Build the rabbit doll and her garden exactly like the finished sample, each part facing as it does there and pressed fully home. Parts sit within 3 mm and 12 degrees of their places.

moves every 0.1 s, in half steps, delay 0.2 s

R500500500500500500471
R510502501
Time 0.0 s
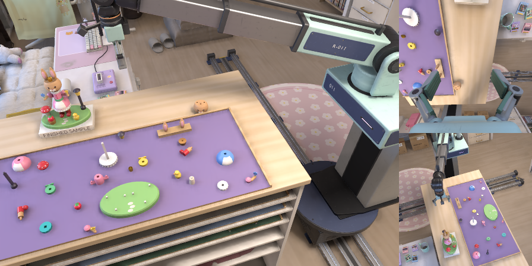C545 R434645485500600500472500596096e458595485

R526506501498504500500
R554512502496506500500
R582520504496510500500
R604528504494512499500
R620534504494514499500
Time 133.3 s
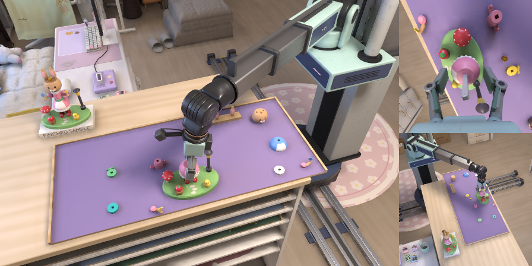C545 R490685404483598500497500600070e515631423

R496462502500502500478
R481436504498508498500
R461422505497518496500
R428426510495534493500
R402444514493546493500
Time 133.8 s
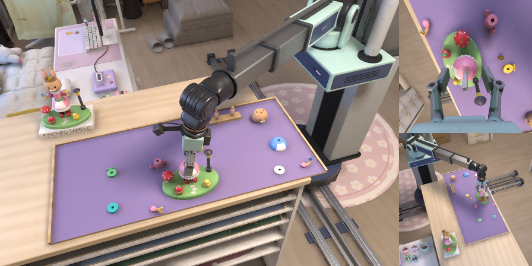C545 R487677404483599500501500600048e513624423

R379470518493556491500
R371492521493560491500
R369512520493562489500
R369528520493562489500
R371540521495562489500
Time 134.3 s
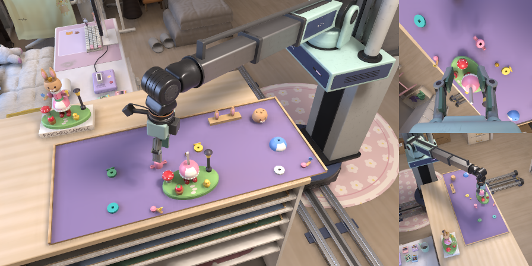C545 R465671407489599500536504593048e489618424

R373548521495560491500
R377558519497558492500
R381566518497556492500
R391574517499552492500
R408580515499544494500
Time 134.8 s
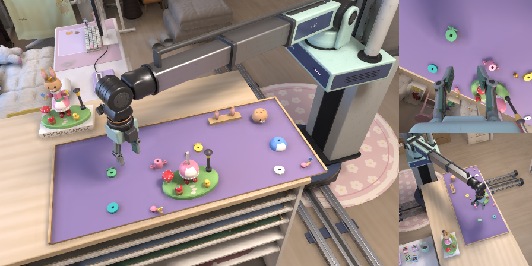C545 R438682411497600500574502567048e461626426

R434574512498532496500
R459560507500520498500
R479540504
R492520501500504500500
hold
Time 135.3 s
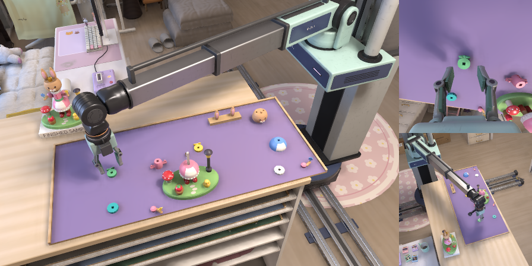C545 R427694413500600500585500553048e447638428

hold
hold
R500508500
R500518500
R500526500
R500528500
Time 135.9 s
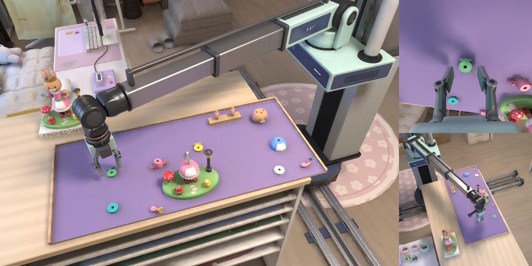C545 R427695413500600500585500552048e447640428

R500524500
R500516500
hold
R500504500
R500502500500500500460
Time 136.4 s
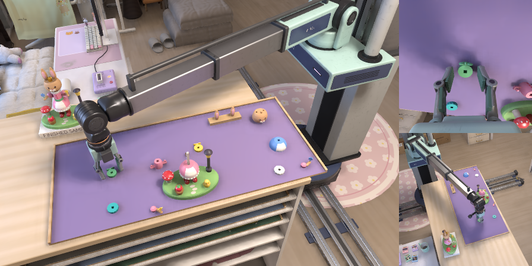C545 R426700413500600500585500552048e447644428

R500500500500500500460
R500500500500500500460
R500500500500500500460
R500500500500500500470
hold
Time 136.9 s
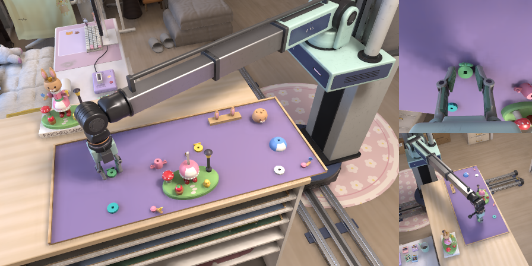C545 R426700413500600500585500552029e447644428

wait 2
R500482500
R504462498
R517432496
R533410494500502500500
R558400491500504500500
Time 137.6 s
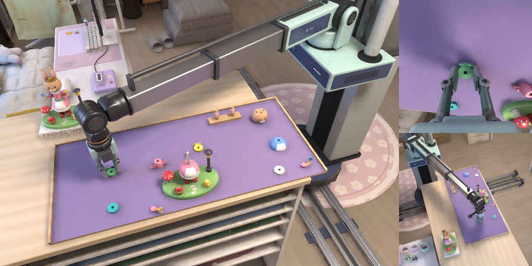C545 R427697413500600500585500552028e447639428

R578398489500506500500
R596406485500508500500
R607414483500508500500
R617424482500510500500
R621432482500510500500
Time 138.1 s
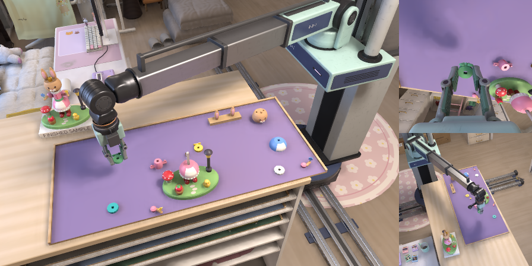C545 R440678411500600500587500550028e462622426

R627442481500510498500
R629448481500510498500
R631458480500510498500
R631466480500510500500
R625478479500510500500
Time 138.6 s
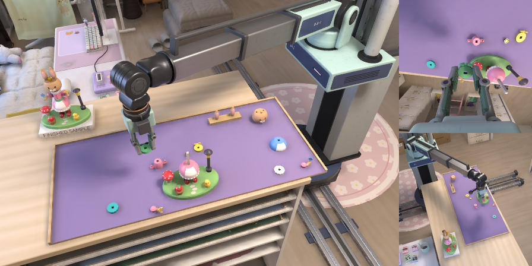C545 R465665407500600500590500543028e485612424

R613492481500508500500
R584510488
R553522492500504498500
R527522497
hold
